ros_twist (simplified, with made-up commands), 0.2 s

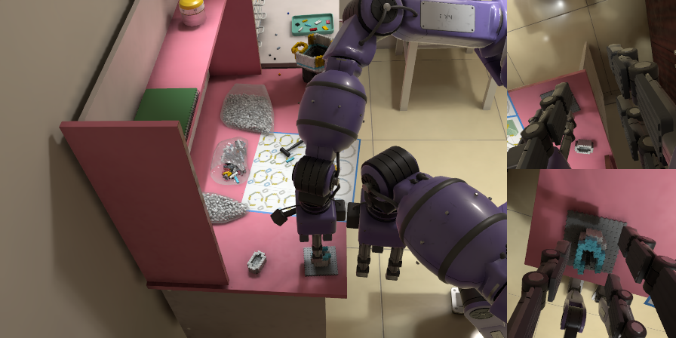R 570 168 77, 1 0 -100, 9 -100 0, 45. L 449 280 220, 0 0 -100, 7 100 0, 44. Camera 530 787 1074, 16 -64 -75, -99 -11 -12

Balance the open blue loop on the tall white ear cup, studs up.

right_twist: {linear: {x: -0.056, y: 0.001, z: 0.154}, angular: {x: 0.00, y: 0.00, z: 0.00}}
right_gripper: {position: 0.045}
left_twist: {linear: {x: 0.000, y: 0.000, z: 0.000}, angular: {x: 0.00, y: 0.00, z: 0.00}}
left_gripper: {position: 0.044}
